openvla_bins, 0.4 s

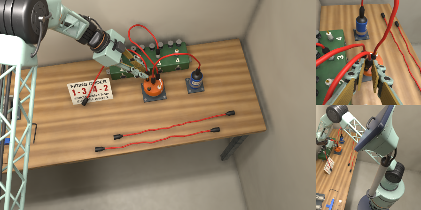R -64 -144 1433, 63 40 66, -16 91 -39, 19. Base. Camera 1438, 0 -37 -93

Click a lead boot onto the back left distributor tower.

128 130 138 133 131 134 1 128 128 128
